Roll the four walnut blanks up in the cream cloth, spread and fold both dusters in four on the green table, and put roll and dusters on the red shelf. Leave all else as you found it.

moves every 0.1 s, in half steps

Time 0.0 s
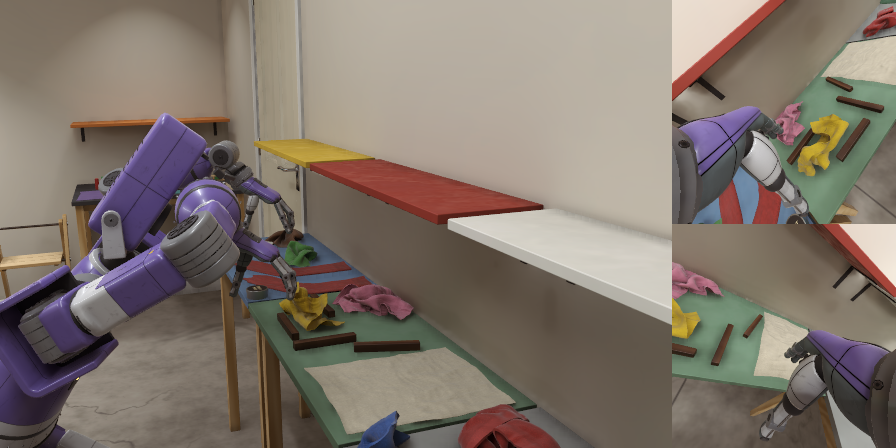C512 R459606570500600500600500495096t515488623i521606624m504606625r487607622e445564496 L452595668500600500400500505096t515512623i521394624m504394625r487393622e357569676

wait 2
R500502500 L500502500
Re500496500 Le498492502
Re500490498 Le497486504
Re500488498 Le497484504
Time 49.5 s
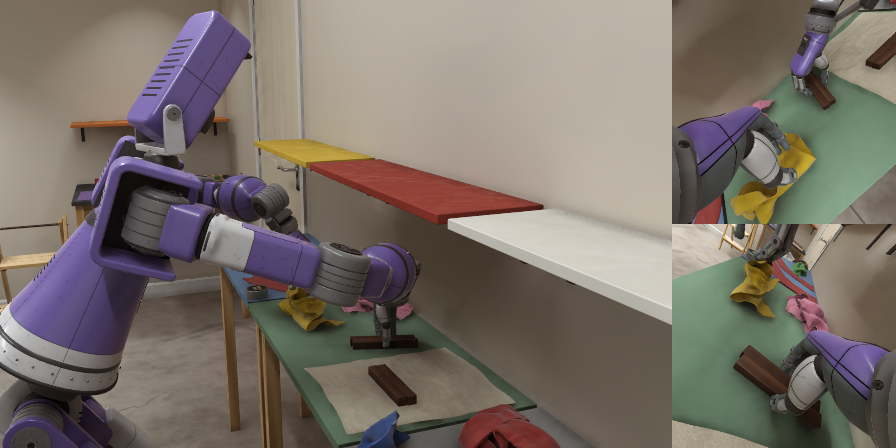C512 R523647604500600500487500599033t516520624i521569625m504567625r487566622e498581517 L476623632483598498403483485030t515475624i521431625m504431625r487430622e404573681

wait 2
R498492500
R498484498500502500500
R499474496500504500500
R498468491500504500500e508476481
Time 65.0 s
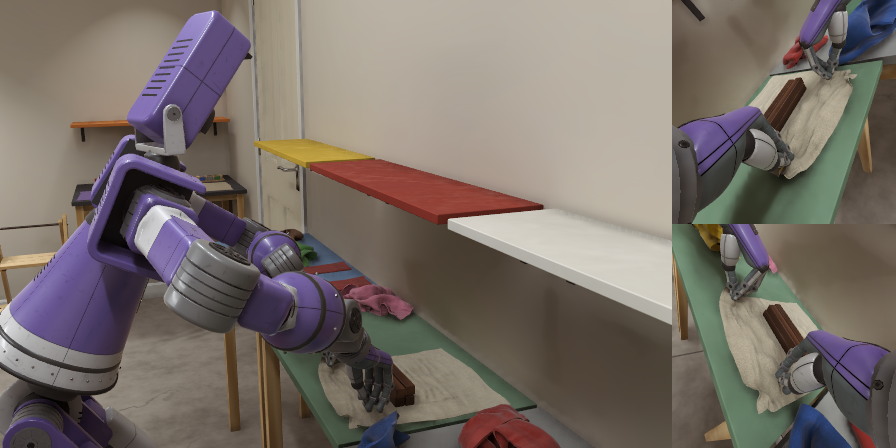C512 R509643520500600500560500580000t516554621i522559625m505541621r488551622e459562444 L493643568500600500404500528000t513454624i522451625m504452625r488453622e444598647

Rt500499499i499495499m499506503
Rt499492501i499499500m499508504
Rt498493502r500501500
R498500500t498487503i500504501m499513505r499507501
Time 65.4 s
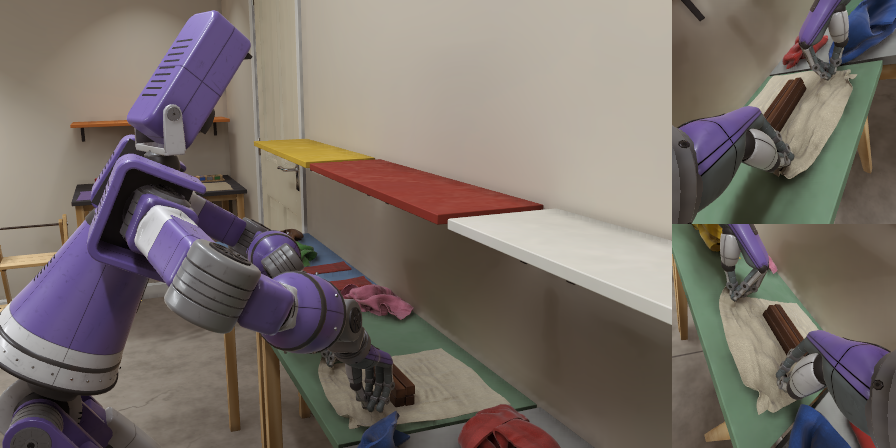C512 R509643520500600500560500580000t516548621i522559626m504546623r488551622e459562444 L493643568500600500404500528000t513454624i522451625m504452625r488453622e444598647

R498500500500502500500t498474503i501514501m499520504r499517501
R496500497500506500500t499472502i500518500m498530502r500526500
R494498497500506502500t499474500i499516499m500521500r501519499
R493498497500506502500t500485500m501513499
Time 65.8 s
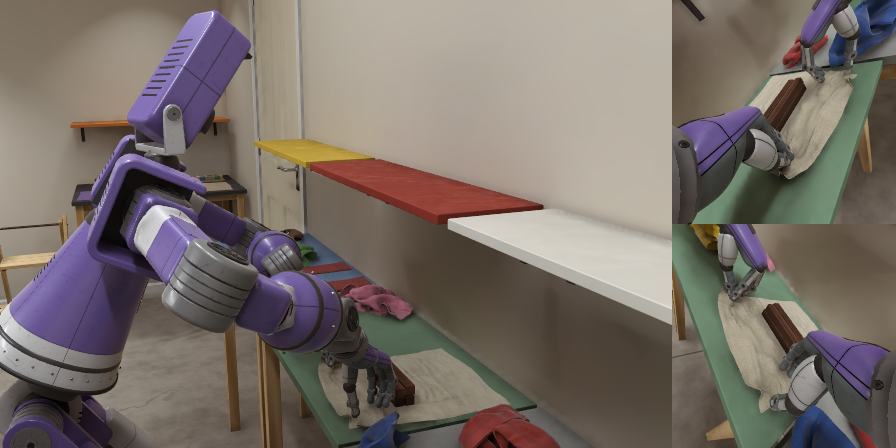C512 R508643519500600500562501578044t514518624i521578626m503575626r488576622e458562444 L493643568500600500404500528000t513454624i522451625m504452625r488453622e445598647

R492498499500506500500t500493500m501506500r500505499
R492500499500508500500i500501500
R493500497500508502500m500502500
R493500497500506502500t500501501i500499500
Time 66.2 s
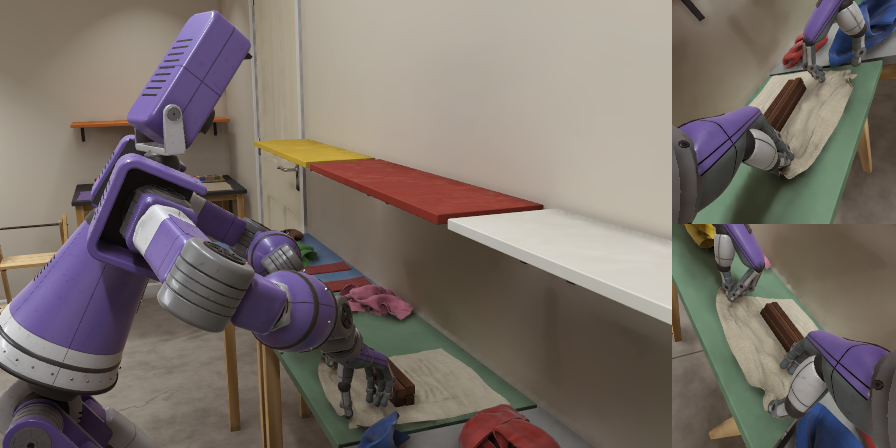C512 R507643519499600500566501575051t515513624i521580626m504579626r487579621e457561443 L493643568500600500404500528000t513454624i522451625m504452625r488453622e444598647

R493500497500506500500
R494502499500506500500
R494502499500506500500
R494502499500506502500
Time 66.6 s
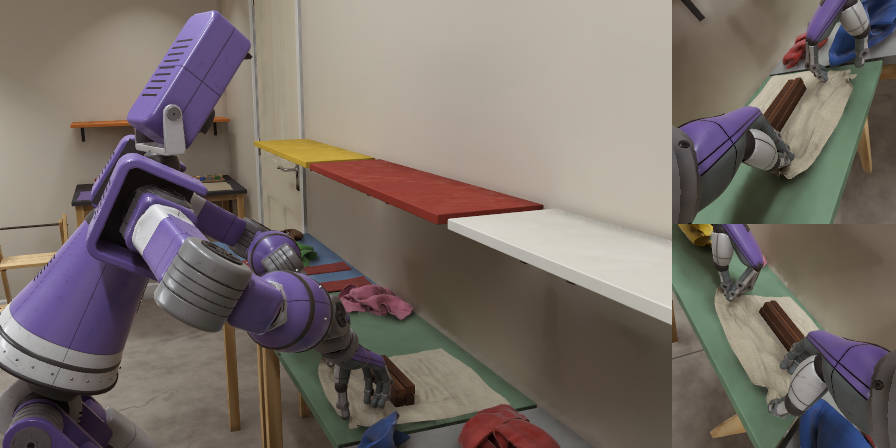C512 R505643519499600500570501572050t515514625i521579626m504579626r487579621e456561443 L493643568500600500404500528000t513454624i522451625m504452625r488453622e444598647

R494504499
R496508499500504500500
R496510499
R498512500500502500500
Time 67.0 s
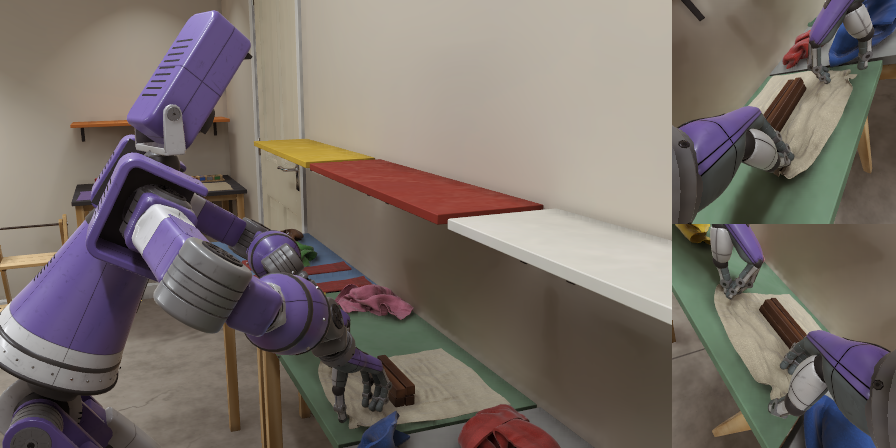C512 R504644518499600500572501570050t515514625i521579626m504579626r487579621e456561443 L493643568500600500404500528000t513454624i522451625m504452625r488453622e444598647

R498514500
R500514500500502500500
R500512500
R498510500
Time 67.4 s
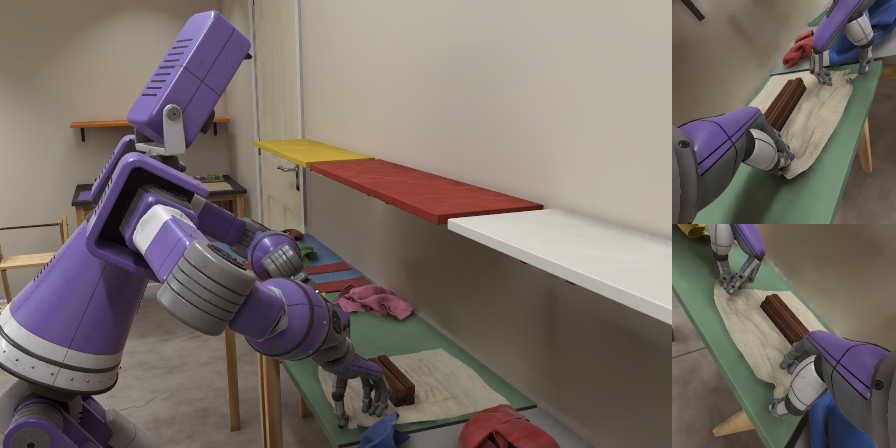C512 R504647518499600499572501569050t515514625i521579626m504579626r487580621e457562443 L493643568500600500404500528000t513454624i522451625m504452625r488453622e444598647

R498508500
hold
hold
Rt500503500i500497500m500497500r500497500
Rt500509500i500491500m500492500r500492500
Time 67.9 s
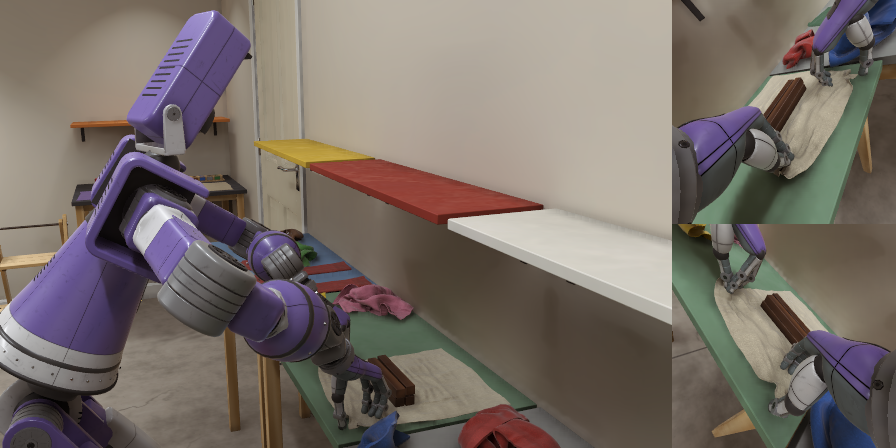C512 R504648518499600500572501569047t515516625i521578626m504578625r487578621e457563443 L493643568500600500404500528000t513454624i522451625m504452625r488453622e444598647

Rt500512499i500488500m500488500r500488500
Rt500512499i500487500m500488500r500488500
Rt501503499i500497499m500499500r500494500
R500504498t501507499i500495499m500499500r500495500
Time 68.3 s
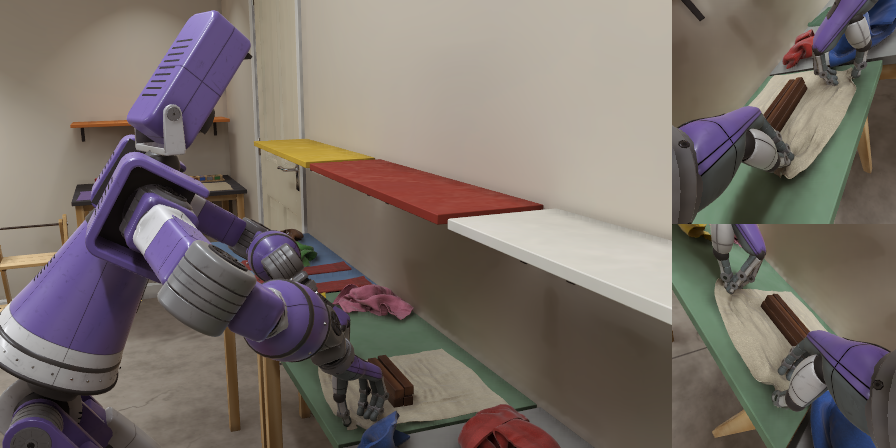C512 R504648518499600500572501569026t515527624i521568625m504568625r487566621e457563443 L493643568500600500404500528000t513454624i522451625m504452625r488453622e444598647

Rt501509498i500494498m500498499r500496500
hold
R500502500t500506499
Ri500497500r500499500
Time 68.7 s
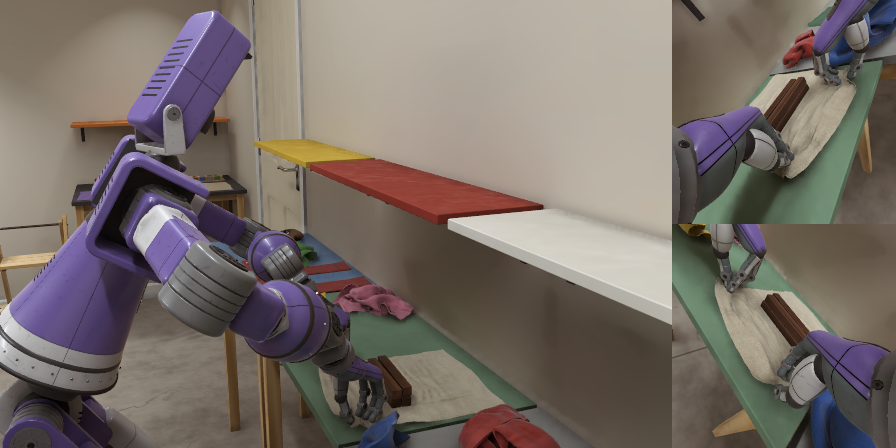C512 R504648518499600500572501569012t516536622i521563624m504565624r487562621e457563444 L493643568500600500404500528000t513454624i522451625m504452625r488453622e444598647

Rt500502500m500499500r500499500
R502500500t500502500i500497500m500498500r500498500
Ri500497499r500498500
R502502502t500502499i499497499m500498500r500498500
Rt500501500r500498500
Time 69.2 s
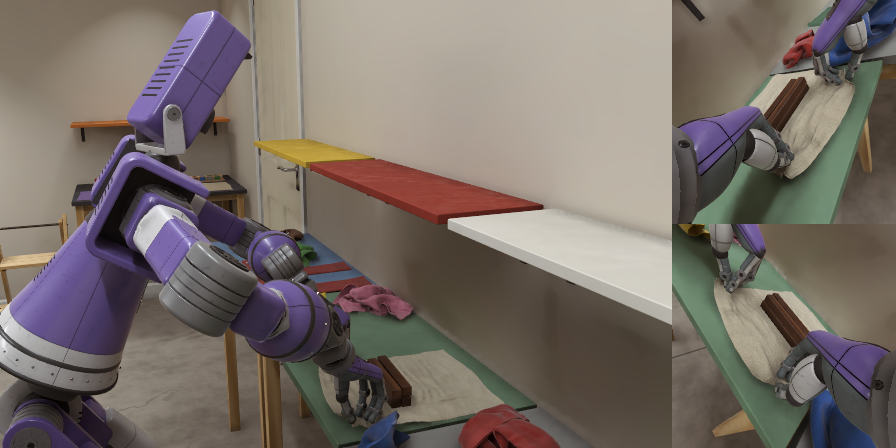C512 R504648519499600500572501569007t516539622i521559624m504563624r487560621e458563444 L493643568500600500404500528000t513454624i522451625m504452625r488453622e444598647

Rt500498501i500500501
R502500500t499496501i500501501
Rm500500501r500499500
Rt500497501
Rt500498501i500502501r500499500
Rt500498501
Rr500499500
hold
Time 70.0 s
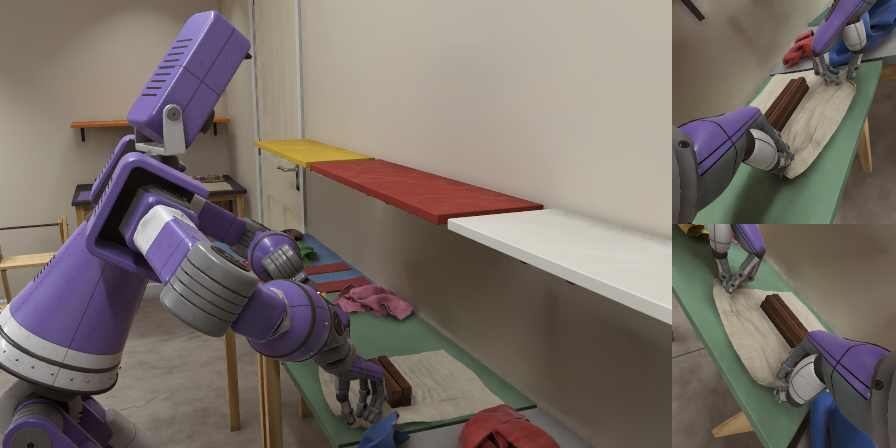C512 R505648519499600500572501569012t515534624i521559625m504561625r487557621e458563444 L493643568500600500404500528000t513454624i522451625m504452625r488453622e444598647

Rt500501500i501500500
Rt500505499i500498500m500499500
Rt501508498i500496499m500498500
Rt501508498r500499500
Ri500497499m500498499
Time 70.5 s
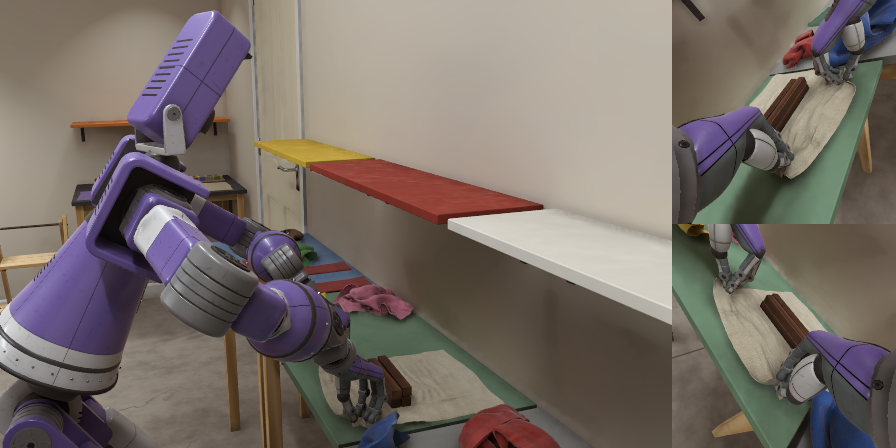C512 R505648519499600500572501569002t516540622i521556624m504560625r487556621e458563444 L493643568500600500404500528000t513454624i522451625m504452625r488453622e444598647

Rt500503499r500498500
Ri500498500m500498500
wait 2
Rt500503499i500498499r500499500
Ri500497499m500499500
R500498500
R502494500
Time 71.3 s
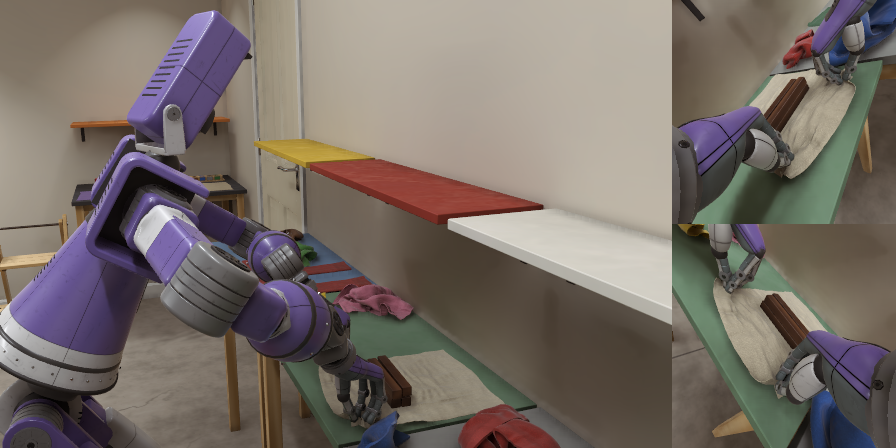C512 R505648519499600500572501569000t516542622i521555624m504557624r487554621e458563444 L493643568500600500404500528000t513454624i522451625m504452625r488453622e444598647

R504488501500498500500
R504484501500496500500
R504484501
R504486501500498500500
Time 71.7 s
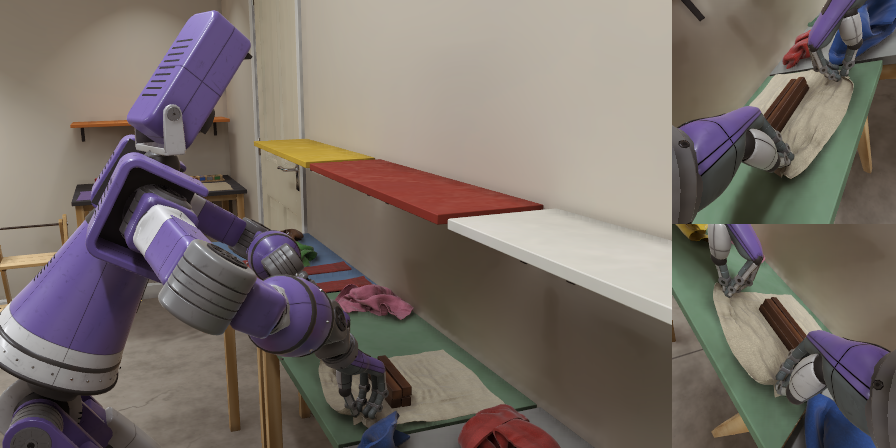C512 R505645519498600499571501570000t516542622i521555624m504557624r487554621e457562443 L493643568500600500404500528000t513454624i522451625m504452625r488453622e444598647

R504488501500498500500
R504490501500498500500
hold
R500498500
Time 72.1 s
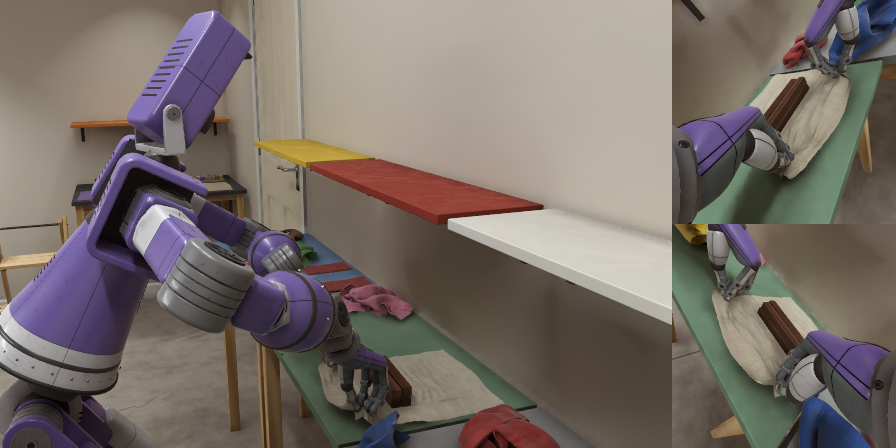C512 R506643519499600500570501571000t516542622i521555624m504557624r487554621e457562443 L493643568500600500404500528000t513454624i522451625m504452625r488453622e444598647

hold
hold
R502496500 L502496502
R506492501500498502500 L504490503500500502500
R512486502499498504500 L507484503497498504500
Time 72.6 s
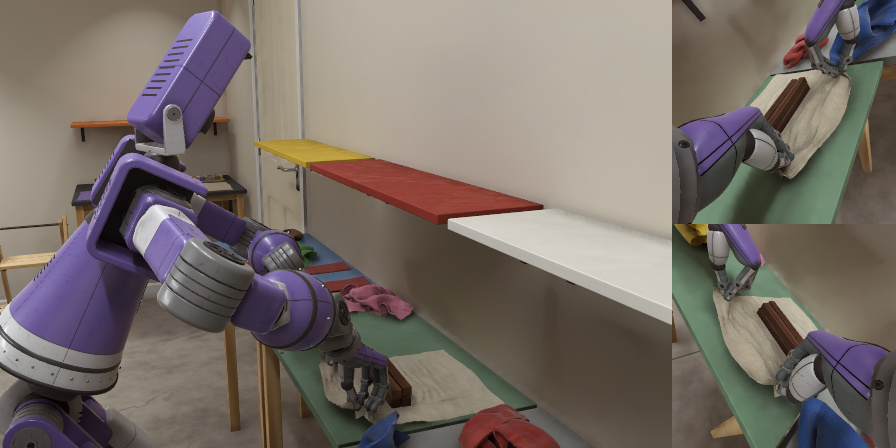C512 R506642519498600499570502572000t516542622i521555624m504557624r487554621e457561443 L493642568499600500404499528000t513454624i522451625m504452625r488453622e445597647

R514480503499498504500 L511480504497496506500
R516480503499500504500 L513478507499496508500
R516480503499500506500 L511480504499498508500
R517480505499498506500 L515482505499498506500
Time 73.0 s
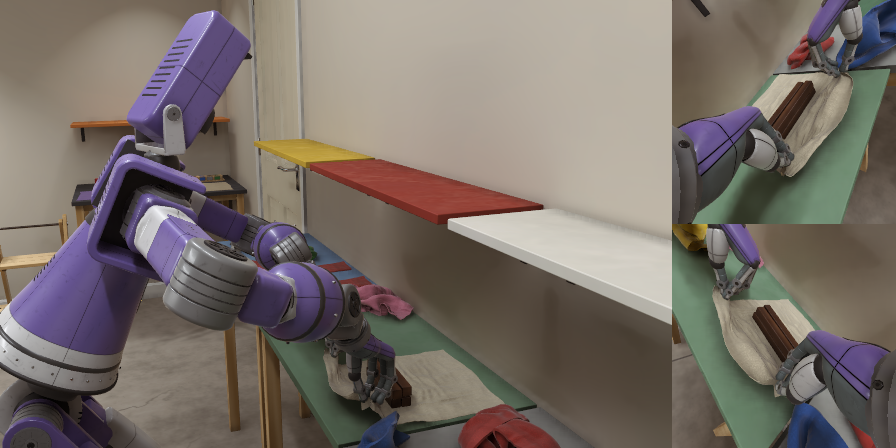C512 R509639520495600499569504572000t516542622i521555624m504557624r487554621e459561444 L495638569495600498404496526000t513454624i522451625m504452625r488453622e447595647

R517482505499498506500 L515484507499498506500
R519484506497500506500 L517484507497498506500
R519486506497500506500e521496510 L521486508497500506500
R521488506497500506500 L521488506499500506500
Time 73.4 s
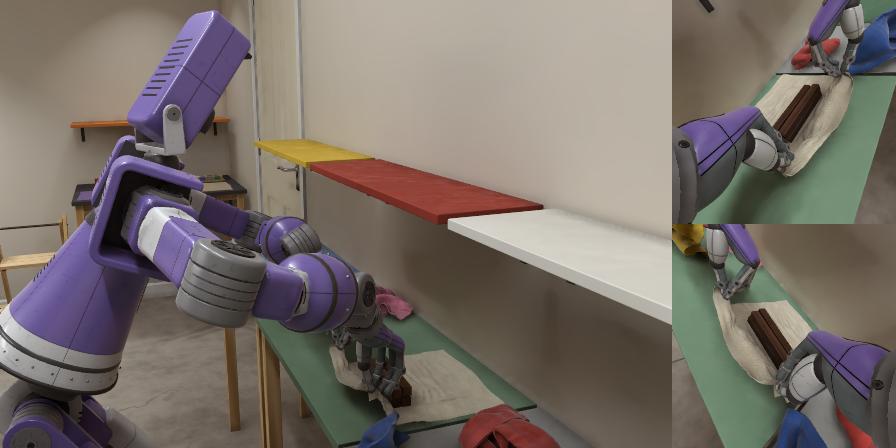C512 R513635521490599497568509572000t516542622i521555624m504557624r487554621e462561446 L499634571490599496404491525000t513454624i522451625m504452625r488453622e448592648

R523488506499500506500 L521488506499500506500
R521490508499500508500 L521490506497500507500
R523490508499500508500 L523490508497500507500
R523492508497500507500 L523492508499500508500e513484498
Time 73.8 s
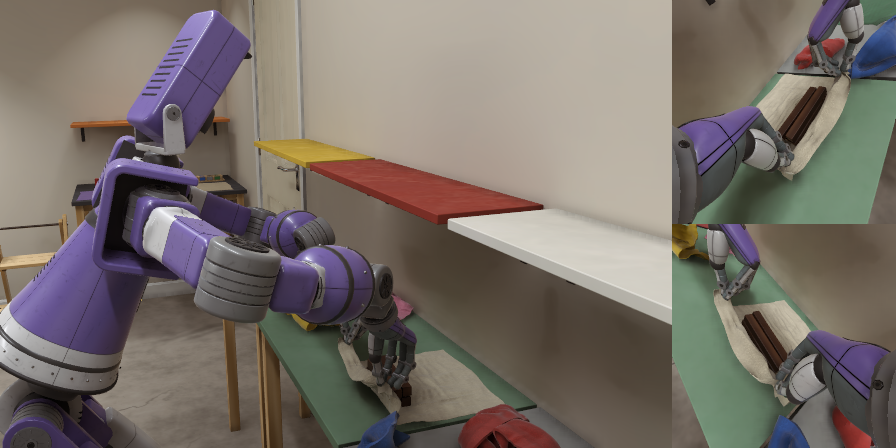C512 R518632523485599496568513572000t516542622i521555624m504557624r487554621e467561449 L503632572485599495404487525000t513454624i522451625m504452625r488453622e450590647

R523494506497500507500 L523494508499500508500e513484498
R525496507497500507500 L523498506497500507500
R525496507497500507500 L523498506497500507500
R521498508499500506500 L519498506497500506500
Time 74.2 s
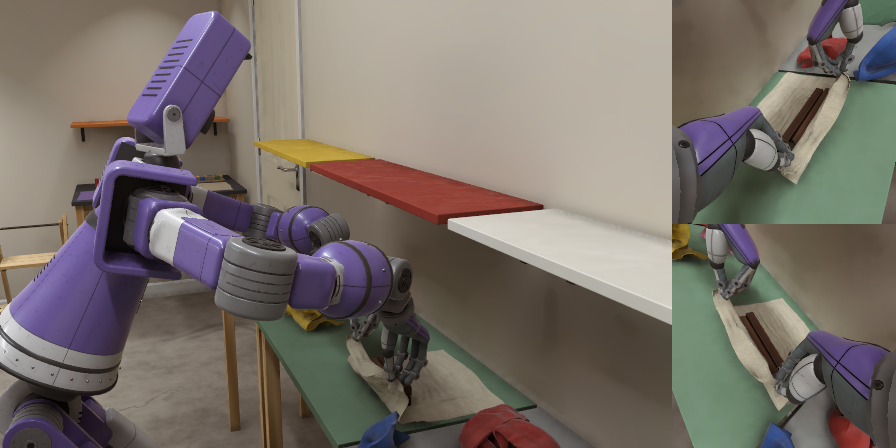C512 R522631524479598493567519572000t516542622i521555624m504557624r487554621e472562453 L508631574479598493405482526000t513454624i522451625m504452625r488453622e452587646

R515500507499500504500 L513498505497500504500
L507498503500500502500
hold
L500500500
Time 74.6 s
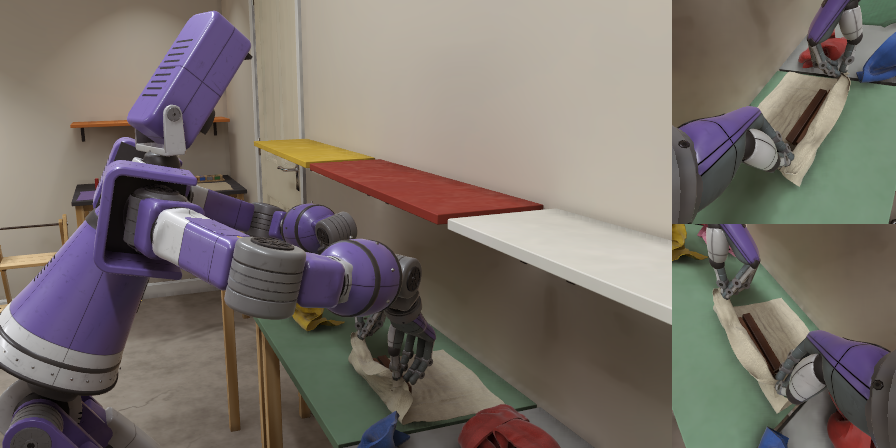C512 R524631525477597493566521572000t516542622i521555624m504557624r487554621e474563454 L510631574477597492406480526000t513454624i522451625m504452625r488453622e453587645

hold
hold
hold
R504502501499500504500 L504502501499500504500
R510504502497500507500 L509504504497500507500
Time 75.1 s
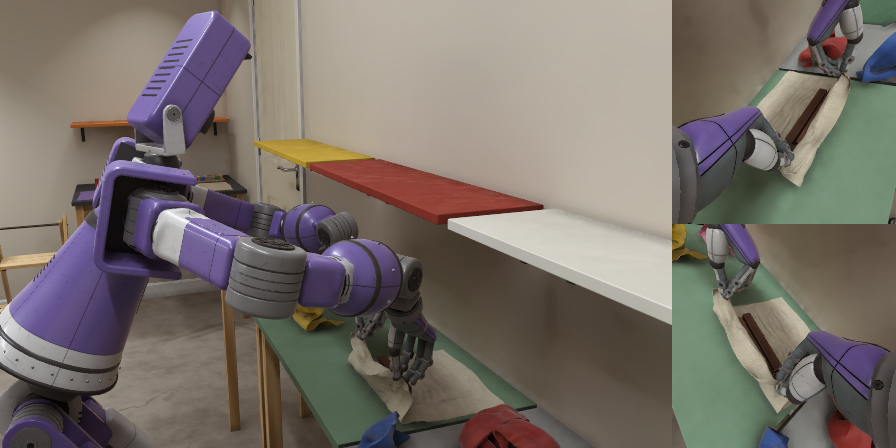C512 R525631525476597492566522572000t516542622i521555624m504557624r487554621e474563455 L510631574476597492406478526000t513454624i522451625m504452625r488453622e453587645

R518506503496500511500e526498523 L517506507496500511500
R519508506495500513500 L519510508495500513500
R521508506495500515500 L519510508495500515500
R520510504495500515500 L519510508495500515500
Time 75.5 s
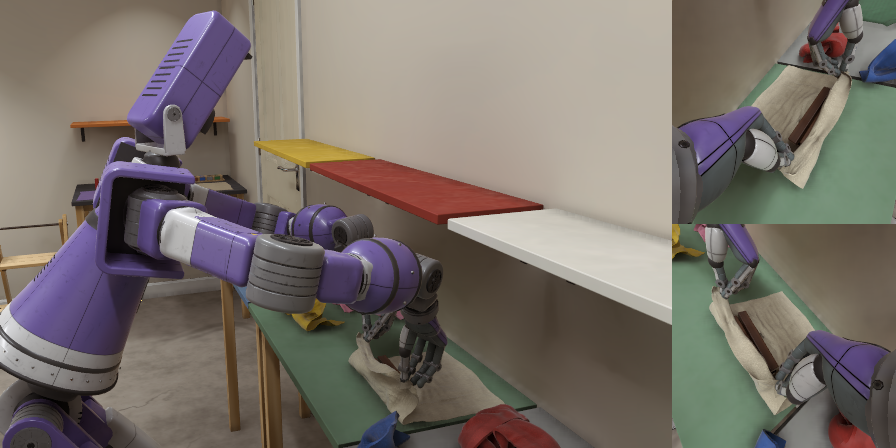C512 R528633526466593489563531571000t516542622i521555624m504557624r487554621e480563460 L514633576466593488409470527000t513454624i522451625m504452625r488453622e455586643

R519512506495500515500 L519510508495500515500
R517512505493500517500 L517512505495500515500
R515512505493500517500 L517512507495500515500
R515514505495500517500 L517512505495500517500
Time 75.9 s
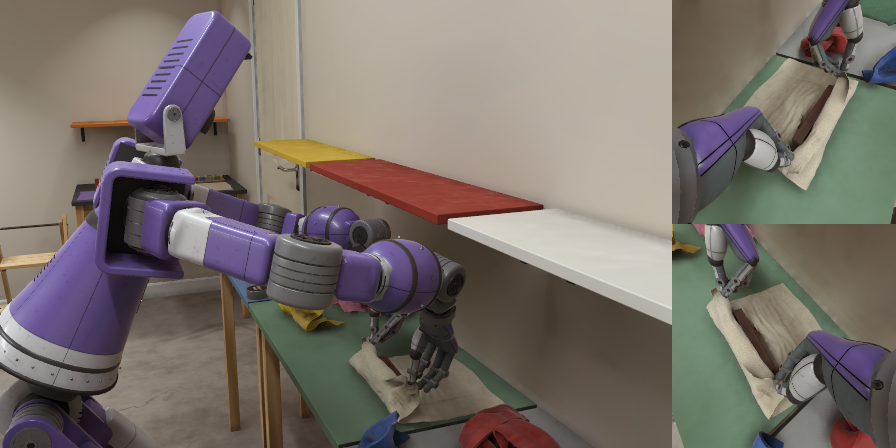C512 R532635527455588485559542569000t515542622i521555624m504557624r487554621e486565467 L517635577455588485413460528000t513454624i522451625m504452625r488453622e458586638

R515516505495500517500 L515514505495500517500
R515514505495500515500 L513514505495500515500
R511510504495500513500 L509512504495500513500
R507506503496500509500 L507508503496500509500
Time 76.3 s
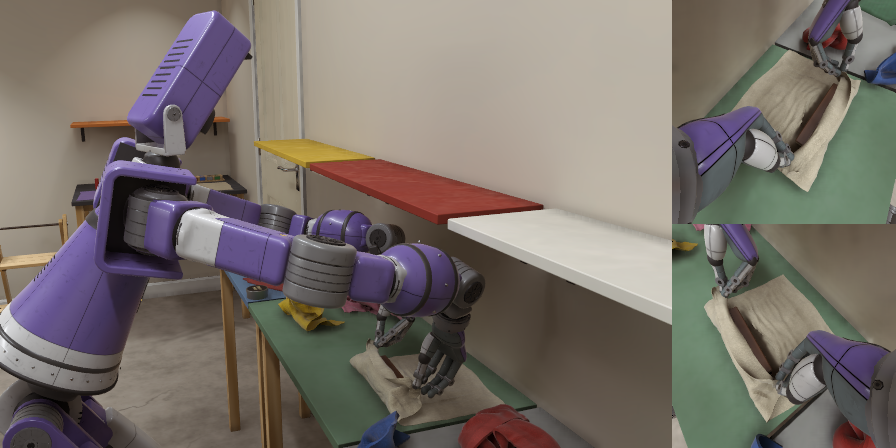C512 R534637527446582483554550568000t515542622i521555624m504557624r487554621e491567475 L519638578446582482417453530000t513454624i522451625m504452625r488453622e460586632

R504504503
hold
L500500498500500500500
hold
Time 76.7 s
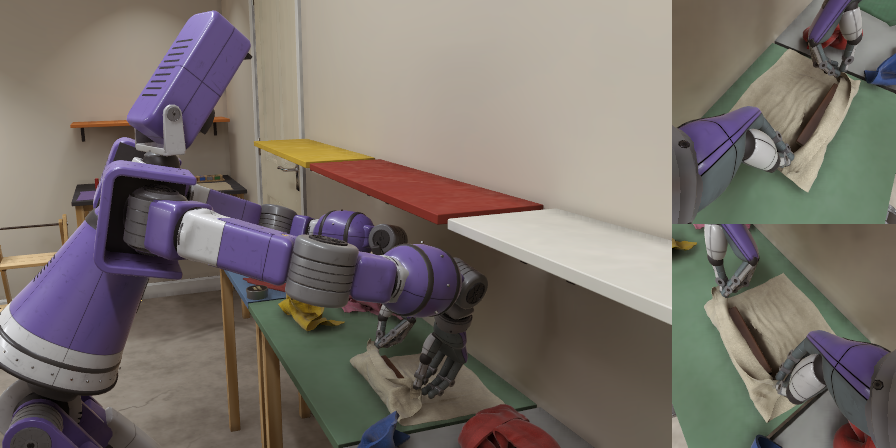C512 R534638528444581482553551567000t515542622i521555624m504557624r487554621e492568477 L519638578444581481418451531000t513454624i522451625m504452625r488453622e461586631

L500500500
hold
hold
R502500498500500502500 L502502500
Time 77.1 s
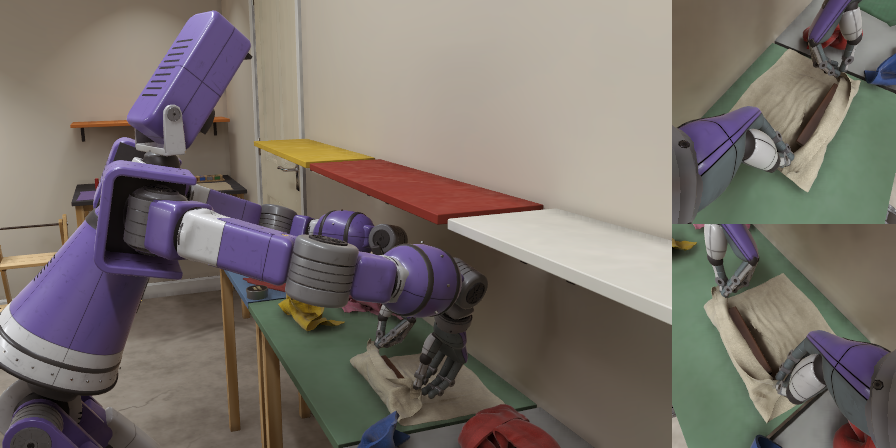C512 R534638528444581482553551567000t515542622i521555624m504557624r487554621e492568477 L519638578444581481418451531000t513454624i522451625m504452625r488453622e461586631

R506502499 L506502503500500502500
R512504502500500502500 L511504504
R513504505 L513504507500500502500
R515504505500500502500 L515504507500500502500
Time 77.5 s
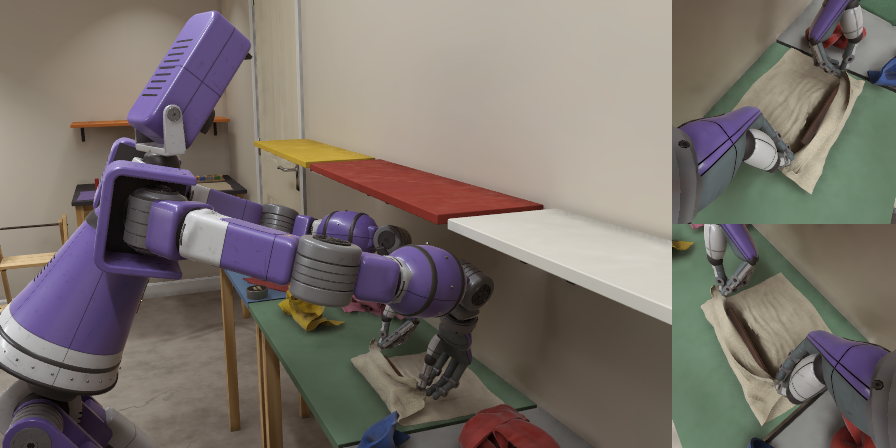C512 R536639528443580482552552567000t515542622i521555624m504557624r487554621e493568480 L522639579443580481419450531000t513454624i522451625m504452625r488453622e462585629

R514504503 L515504507500500502500
R514506503500500502500 L515504507500500502500
R514504503498500502500 L513504507500500502500
R514504503 L511504504
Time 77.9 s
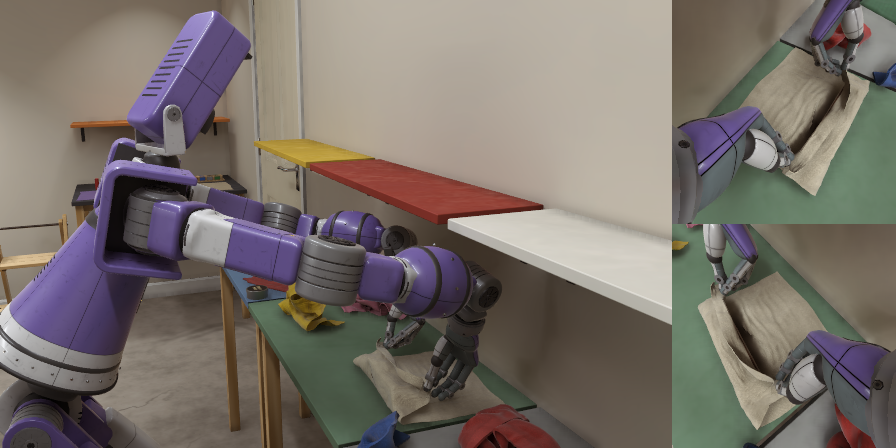C512 R539639529442579481552554567000t515542622i521555624m504557624r487554621e495570484 L524639580442579480420449531000t513454624i522451625m504452625r488453622e464584625

R510502502500500502500 L507504503
L504502501
hold
hold
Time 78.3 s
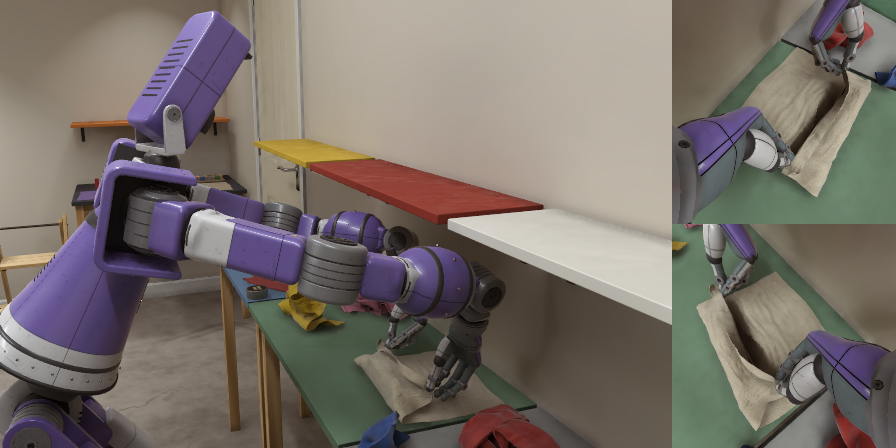C512 R540640529441579481551554567000t515542622i521555624m504557624r487554621e496570486 L525640581442579480420449531000t513454624i522451625m504452625r488453622e464583624

hold
L500500502500500502500
hold
R502506500 L502504500
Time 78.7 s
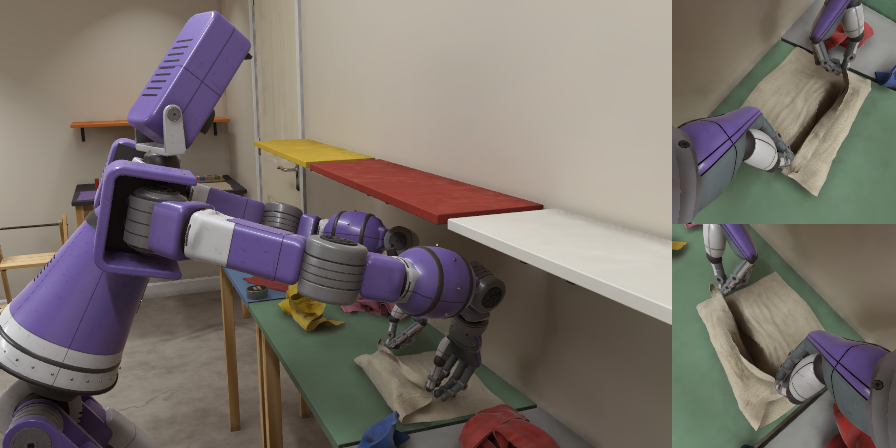C512 R540640529441579481551554567000t515542622i521555624m504557624r487554621e496570486 L525640581441579480420448531000t513454624i522451625m504452625r488453622e465583623

R504510501 L502510500
R502514500 L502514500
R502512498 L500512500
R502508498 L500508500
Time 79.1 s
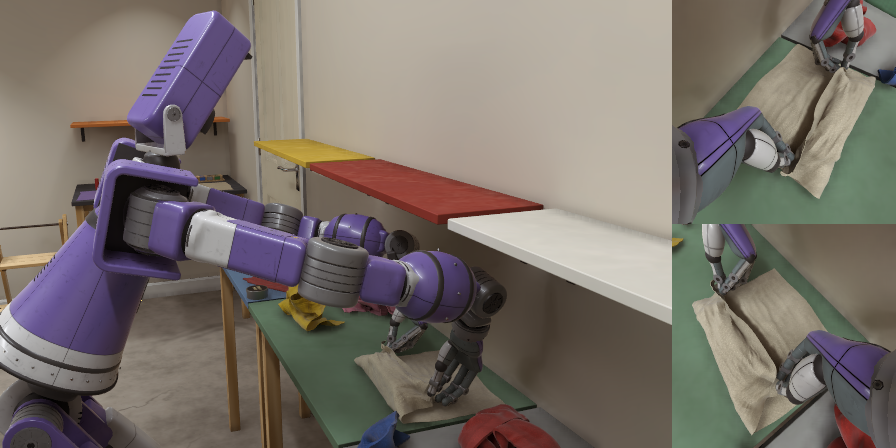C512 R541642529441579481551554567000t515542622i521555624m504557624r487554621e496571487 L525642581441579480420448531000t513454624i522451625m504452625r488453622e465583622

hold
R500502502
hold
hold
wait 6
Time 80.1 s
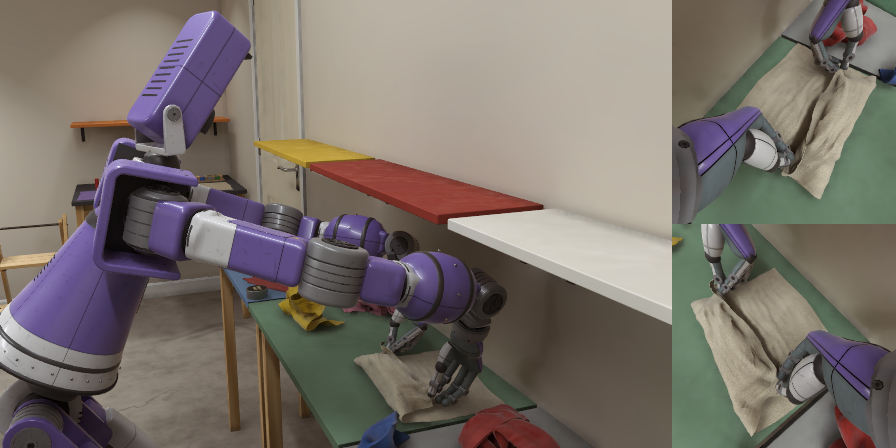C512 R541643529441579481551554567000t515542622i521555624m504557624r487554621e496572488 L525643581441579480420448531000t513454624i522451625m504452625r488453622e465584622

hold
R500498500
Rt500501500i500499500m500501500r500501500 L500498502500500498500t505478489i498514494m500506496r499497500
R500498498500500498500t500494502i500504501m500504501r500506501 Lt503496497i499500499m500493501r500493500
R500498498t500488502i500509501m500508501r500511500 L500498502500500498500t502514501i500488500m499485500r500484500
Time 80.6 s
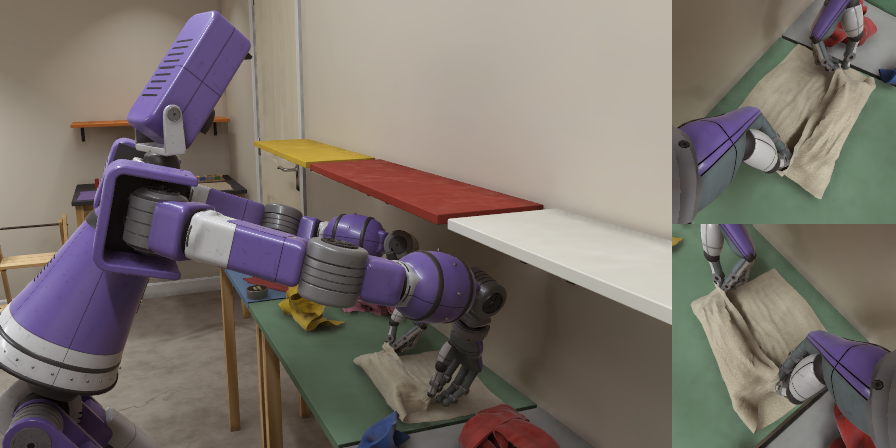C512 R541642529442579481551554567003t515539623i521557625m504559625r487557622e496571487 L525642581442579480420449531000t512455623i520449626m503449626r487449622e464584623

R500496498500500498500t500487502i500510501m500507501r500511500 Lt503517501i501485500m500487500r500488500
R500496500501500496500 L500496502502500498500i501486499m501489499r500493499
R500496498 Lm501494500r500494500
L498496502501500496500
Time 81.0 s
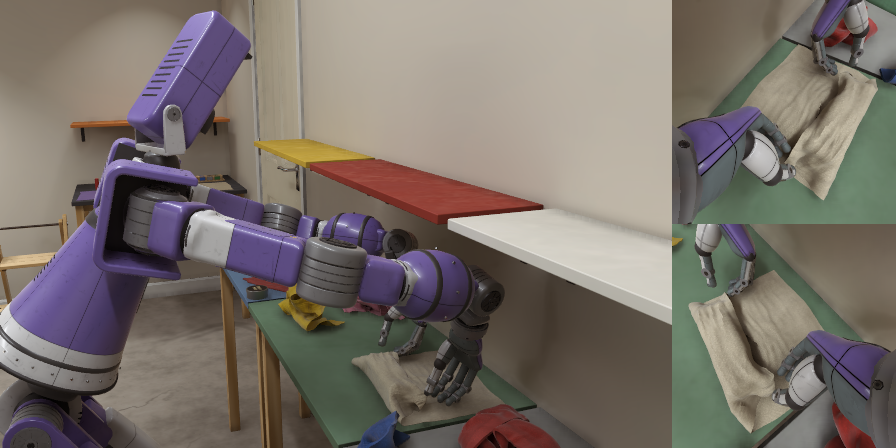C512 R541641528443580482552552567022t515529624i521566626m504565626r487566622e495571486 L525642582443580481419450531021t515471624i521435625m504435625r487436621e464584624

R500498500500500498500
R500498500e501492496
Re500492498 L500498500
hold
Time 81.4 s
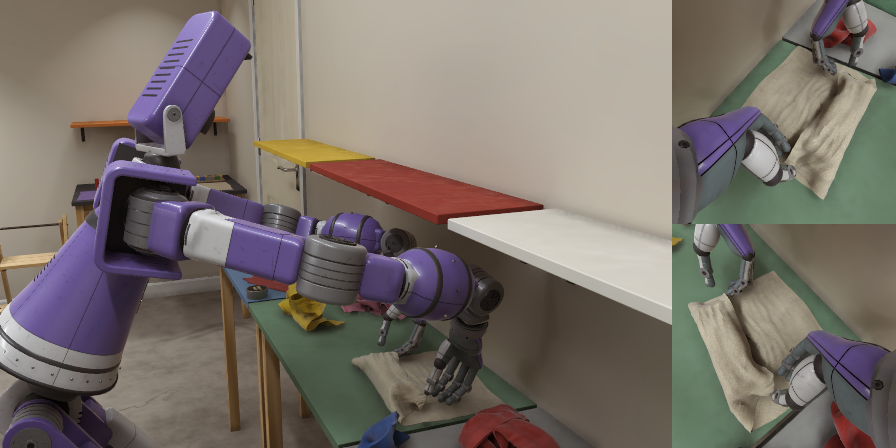C512 R541641528444581482553552567022t515528624i521566626m504565626r487566622e495570485 L525641582444581481419451531022t515471624i521435625m504435625r488434622e463584625

hold
hold
R498496500501500496500t500498500i500502500m500502500r500502500 L500498502503500496500
R496492501504500491500t500492500i500507500m500508500r500507500 L497494504503500493500
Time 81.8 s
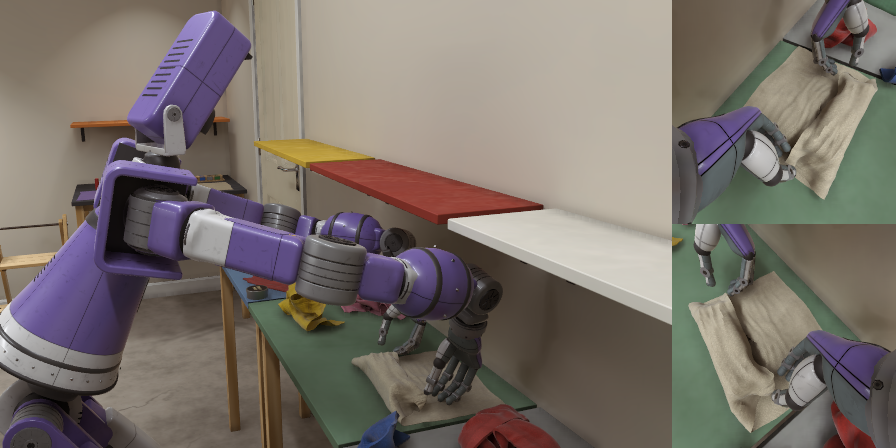C512 R541641528446582482554551567024t515527624i521567626m504566626r487567622e495569484 L525641582445582482418452530022t515471624i521435625m504435625r488434622e463584626

R496486499505502483500t500487500i500512500m500513500r500511500 L496488509504500489500e487498536
R494484499506504479500t500484500i500516500m500517500r500512500 L494484511505500485500e485496546
R492482500504504476500t500482500i500517500m500516500r500514500 L491484515505500483500
R489482504504504478500t500485500i500514500m500514500r500515500 L485488513505500483500
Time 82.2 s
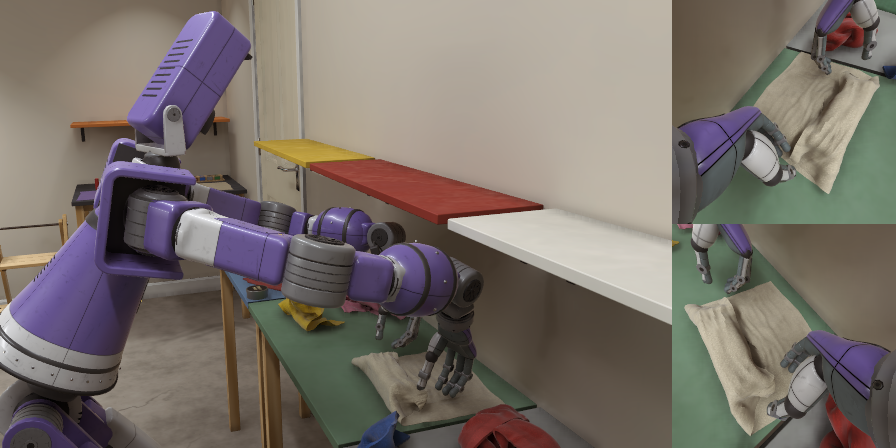C512 R540638528457589486561541568057t515511625i521583626m504583626r487581622e491567475 L524639584454587485413459529022t515471624i521435625m504435625r488434622e460584635

R486482508504506478500t500491500 L483488517505502483500
R484484511504510478500r500506500 L478492518503504482500
R479486514504512478500 L473494523503506482500
R476486518504512480500 L469496525503506484500
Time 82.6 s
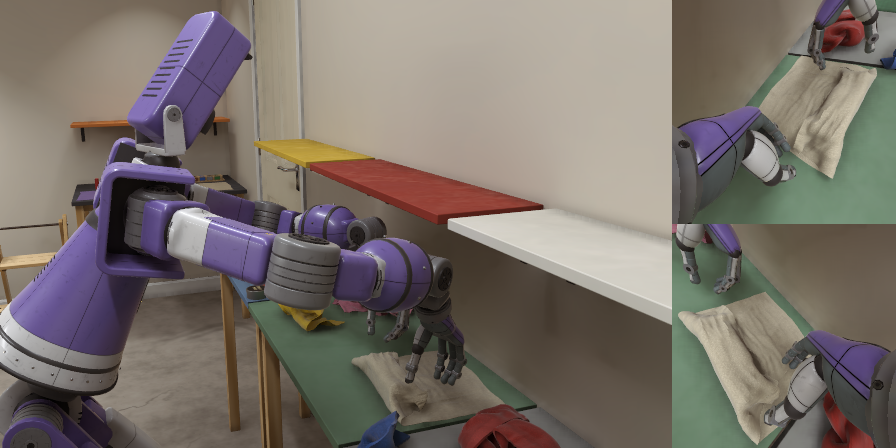C512 R537635531471595491571528564074t515502625i521591626m504592626r487592622e485564466 L520637588466593489409470530022t515471624i521435625m504435625r488434622e454586645

R474488519503512482500 L467496524503506484500
R474488519503514482500 L467498524503506484500
R474490521503514482500 L467496524503508482500
R471492523503516482500 L467498524503508482500
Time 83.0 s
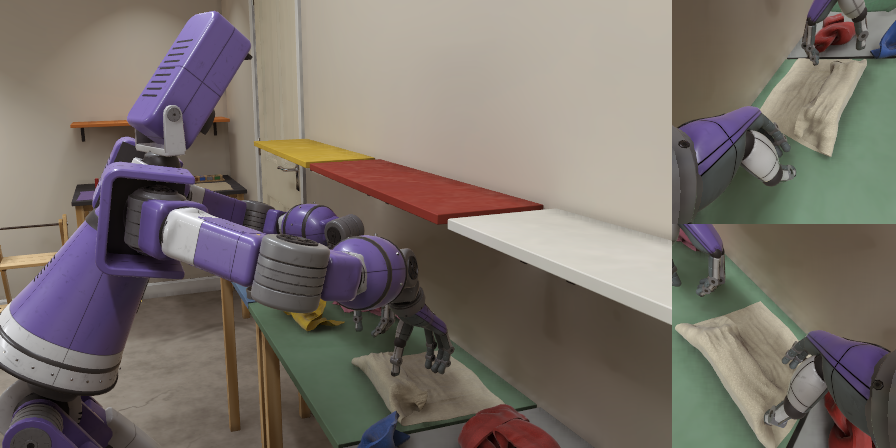C512 R532632536485599495581515557075t515502625i521591626m504592626r487592622e482564462 L513636594479598493408482534022t515471624i521435625m504435625r488434622e446587655

R473496525505516483500e493498493 L467500524503506484500
R474498528505516485500 L467500524505506485500
R474500532505516485500 L463502522505508485500
R473504534505516485500 L464504520503510486500
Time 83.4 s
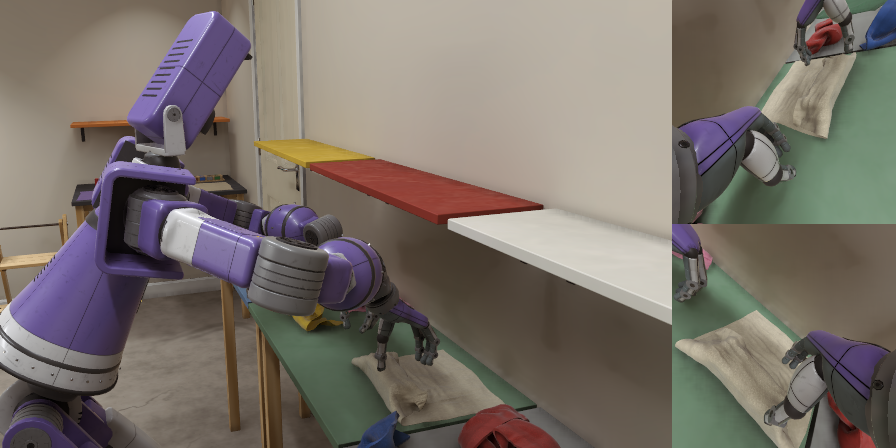C512 R527632541496600499588504548075t515502625i521591626m504592626r487592622e481564461 L507636598489599497408491538022t515471624i521435625m504435625r488434622e436588662

R473506534505518485500 L464508520503510486500
R475506534505518487500 L466510516505508487500e460496527
R480504531504514489500 L469508512504506491500
R486502522502510490500 L478504510501506492500
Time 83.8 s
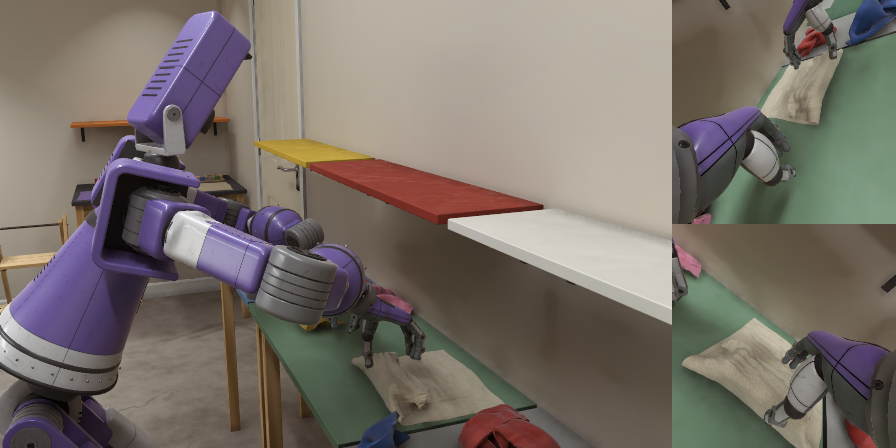C512 R522633549507600503593493536075t515502625i521591626m504592626r487592622e483569465 L499638602499600500410499543022t515471624i521435625m504435625r488434622e428588668

L489504504501504496500
L498502502
hold
R500502500
Rt500496500i500504500m500504500r500504500
